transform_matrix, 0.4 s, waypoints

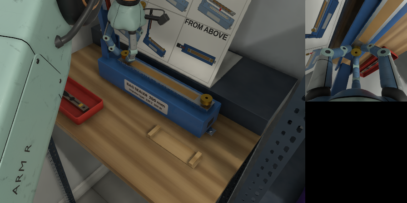R 623 85 103, 3 7 -100, -94 35 0, 27, tips 0 -21 146, 20 11 146, -18 11 146. Base. Camera 48 -141 517, 70 17 -70, 28 -96 4
matrix: -0.353 -0.935 0.029 0.623 -0.932 0.355 0.074 0.085 -0.079 -0.001 -0.997 0.103; gripper: 0.027; thumb: 0.000 -0.021 0.146; index: 0.020 0.011 0.146; middle: -0.018 0.011 0.146
base: 0.000 0.000 0.000

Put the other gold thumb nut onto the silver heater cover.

matrix: -0.247 -0.968 0.033 0.623 -0.966 0.249 0.073 0.085 -0.078 -0.014 -0.997 0.103; gripper: 0.009; thumb: 0.000 -0.015 0.145; index: 0.012 0.006 0.144; middle: -0.013 0.007 0.144
